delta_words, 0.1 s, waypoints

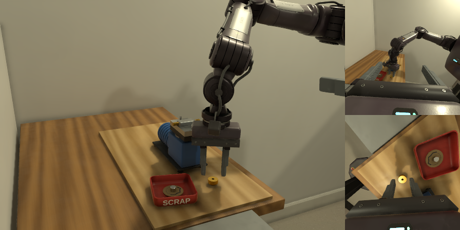R 105 384 700, 0 100 0, -100 0 10, 38. L 276 100 464, -41 10 91, 91 -7 41, 110. Base. Camera 434, 0 33 95, 100 -1 0

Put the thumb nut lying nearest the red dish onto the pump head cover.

R down 20 tipaway 0 L left 1 tipaway 0 B500500500
